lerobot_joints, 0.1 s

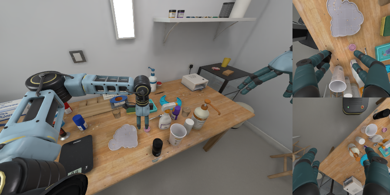R joints 121 31 -99 58 -71 111 118, 549 -244 417, 0 0 -100, 0 100 0, 112, tips 18 -66 131, 19 66 131, -19 66 131, -19 -66 131. L joints 104 51 -102 115 -83 85 87, 426 178 192, 0 1 -100, 91 41 1, 59, tips 19 37 131, 19 -37 131, -19 -37 131, -19 37 131. Torso joints 658. Base. Head 23 39. Camera 133 34 619, 71 30 -63, 39 -92 0
{"right_j1.pos": 121.4, "right_j2.pos": 30.9, "right_j3.pos": -98.6, "right_j4.pos": 57.6, "right_j5.pos": -71.1, "right_j6.pos": 110.8, "right_j7.pos": 118.1, "right_grip.pos": 100, "right_thumb_x.pos": 18.5, "right_thumb_y.pos": -65.6, "right_thumb_z.pos": 130.7, "right_index_x.pos": 18.6, "right_index_y.pos": 65.7, "right_index_z.pos": 131.2, "right_middle_x.pos": -18.6, "right_middle_y.pos": 65.7, "right_middle_z.pos": 131.2, "right_ring_x.pos": -18.6, "right_ring_y.pos": -65.7, "right_ring_z.pos": 131.2, "left_j1.pos": 103.7, "left_j2.pos": 51.3, "left_j3.pos": -102.2, "left_j4.pos": 115.4, "left_j5.pos": -83.4, "left_j6.pos": 85.4, "left_j7.pos": 87.5, "left_grip.pos": 52, "left_thumb_x.pos": 18.5, "left_thumb_y.pos": 37.3, "left_thumb_z.pos": 130.9, "left_index_x.pos": 18.6, "left_index_y.pos": -37.4, "left_index_z.pos": 131.2, "left_middle_x.pos": -18.6, "left_middle_y.pos": -37.4, "left_middle_z.pos": 131.0, "left_ring_x.pos": -18.6, "left_ring_y.pos": 37.5, "left_ring_z.pos": 131.1, "t1.pos": 658.2, "forward.pos": 0.0, "left.pos": 0.0, "turn_left.pos": 0.0, "pan.pos": 22.9, "tilt.pos": 39.0}

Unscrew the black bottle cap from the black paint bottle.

{"right_j1.pos": 121.4, "right_j2.pos": 31.0, "right_j3.pos": -98.6, "right_j4.pos": 57.7, "right_j5.pos": -71.1, "right_j6.pos": 110.8, "right_j7.pos": 118.2, "right_grip.pos": 100, "right_thumb_x.pos": 18.2, "right_thumb_y.pos": -66.2, "right_thumb_z.pos": 130.4, "right_index_x.pos": 18.6, "right_index_y.pos": 65.7, "right_index_z.pos": 131.2, "right_middle_x.pos": -18.6, "right_middle_y.pos": 65.7, "right_middle_z.pos": 131.2, "right_ring_x.pos": -18.6, "right_ring_y.pos": -65.7, "right_ring_z.pos": 131.2, "left_j1.pos": 103.5, "left_j2.pos": 42.4, "left_j3.pos": -101.5, "left_j4.pos": 117.4, "left_j5.pos": -82.3, "left_j6.pos": 83.3, "left_j7.pos": 92.5, "left_grip.pos": 54, "left_thumb_x.pos": 18.5, "left_thumb_y.pos": 37.5, "left_thumb_z.pos": 130.9, "left_index_x.pos": 18.6, "left_index_y.pos": -38.2, "left_index_z.pos": 131.2, "left_middle_x.pos": -18.6, "left_middle_y.pos": -38.2, "left_middle_z.pos": 131.0, "left_ring_x.pos": -18.6, "left_ring_y.pos": 38.4, "left_ring_z.pos": 131.1, "t1.pos": 658.3, "forward.pos": 0.2, "left.pos": 0.1, "turn_left.pos": 0.0, "pan.pos": 22.8, "tilt.pos": 39.0}
